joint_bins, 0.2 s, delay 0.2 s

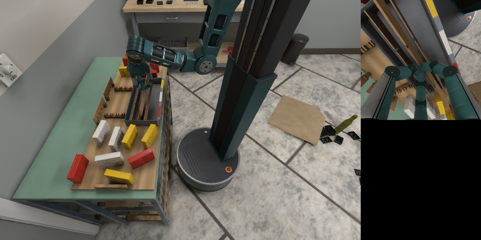R joints 13 3 111 -37 -98 -123, 381 -137 972, -4 1 -100, -14 99 2, 0, tips 0 -7 151, 10 6 151, -6 3 150. Torso joints 831. Base. Camera 444 517 1505, -22 -58 -78, -93 37 -1

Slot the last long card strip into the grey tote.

127 124 130 128 129 130 0 128 126 128 129 129 128 127 129 129 128 128 128 128
